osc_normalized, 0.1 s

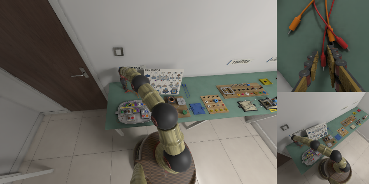R 719 324 24, 0 0 -100, -93 37 0, 20. Base. Camera 52 194 931, 55 -2 -83, -3 -100 0

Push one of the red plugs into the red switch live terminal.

[-0.001, -0.001, -0.003, 0.000, 0.000, 0.000, 0.69, 0.000, 0.000, 0.000]
